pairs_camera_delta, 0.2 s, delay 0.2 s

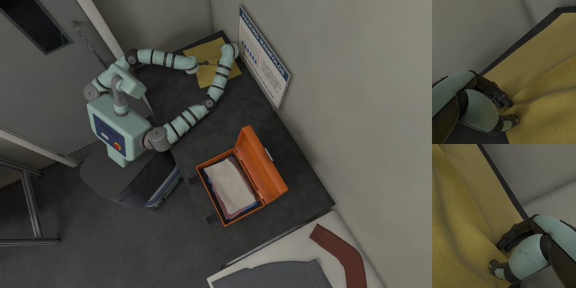R 60 -515 1563, 21 22 95, -40 -87 29, 21, tips 13 26 102, 18 56 104, 4 63 104. L -116 -457 1554, 23 21 95, 39 87 -29, 17, tips 13 -28 104, 17 -52 104, 3 -63 105. Base. Camera 1319, -7 -33 -94

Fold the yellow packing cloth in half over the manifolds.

R: position x=+0 y=-1 z=+3 rotation rx=+0.6 ry=-0.1 rz=-0.1 grip=-16 thumb thumb_x=+1 thumb_y=+7 thumb_z=-1 index index_x=+0 index_y=-6 index_z=+0 middle middle_x=+0 middle_y=-7 middle_z=+0 | L: position x=+1 y=+1 z=+4 rotation rx=-0.4 ry=+0.0 rz=-0.1 grip=+2 thumb thumb_x=+0 thumb_y=+1 thumb_z=+0 index index_x=+0 index_y=-2 index_z=+0 middle middle_x=+0 middle_y=+1 middle_z=+0 | base forward=+0 left=+0 turn_left=+0.0
